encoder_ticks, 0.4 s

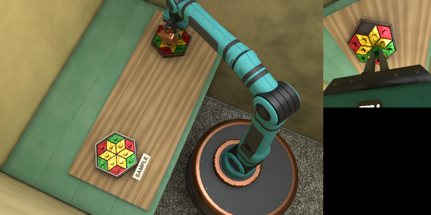R joints 28 2 98 0 80 -116, 610 -287 110, 0 1 -100, -100 3 0, 13. Camera 300 489 1403, 14 -31 -94, -89 -46 2
2364,2076,3164,2052,2953,730,13

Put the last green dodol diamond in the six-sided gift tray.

2410,2138,3118,2045,2936,600,10
